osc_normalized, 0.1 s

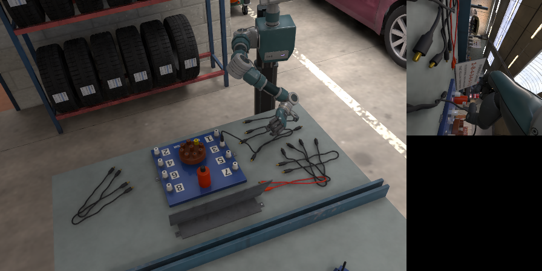R 608 -113 82, 32 -85 -43, 93 19 31, 14, tips 17 27 107, 17 67 108, 6 44 74, -10 40 66, -21 39 59. Base. Camera 1876 -368 1283, -73 -3 -68, 4 100 -9

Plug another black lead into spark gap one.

[0.003, -0.026, 0.004, 0.039, -0.077, -0.077, 0.71, 0.000, 0.000, 0.000, 0.000, 0.000, 0.000, 0.000, 0.000, 0.000, 0.000, 0.000, 0.000, 0.000, 0.000, 0.000, 0.000, 0.000, 0.000]
